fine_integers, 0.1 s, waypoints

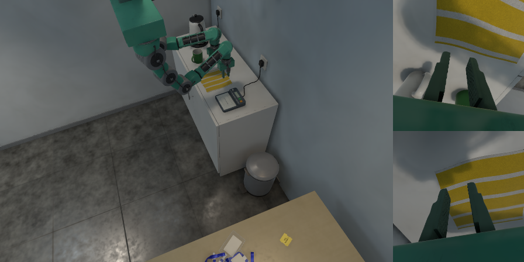R 488 -86 875, 0 0 -100, -100 -1 0, 29. L 485 90 875, 0 0 -100, -100 -1 0, 28. Base. Camera -96 -1259 2047, 15 57 -81, 92 -37 -9
48792,-8602,87492,22314,-22065,-8,2947,48545,8995,87512,-22314,22085,8,2757,0,0,0

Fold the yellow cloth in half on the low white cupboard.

51465,-8734,83855,22325,-22083,13,2047,51290,9158,83812,-22415,22067,-163,1846,8,18,0
